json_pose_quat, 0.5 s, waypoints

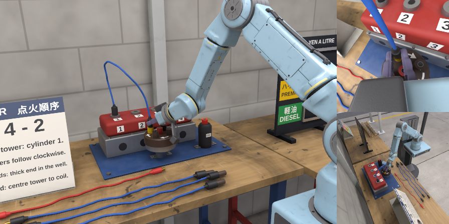R 300 -608 142, 47 -74 -48, -84 -54 0, 16. Base. Camera 615 355 489, -36 -89 -29, -92 38 -4
{"arm": {"position": [0.300, -0.608, 0.142], "rotation": [0.249, 0.753, -0.413, 0.447], "gripper": 0.016}, "base": [0.000, 0.000, 0.000]}

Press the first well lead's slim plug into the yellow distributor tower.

{"arm": {"position": [0.300, -0.608, 0.140], "rotation": [0.244, 0.756, -0.417, 0.441], "gripper": 0.031}}
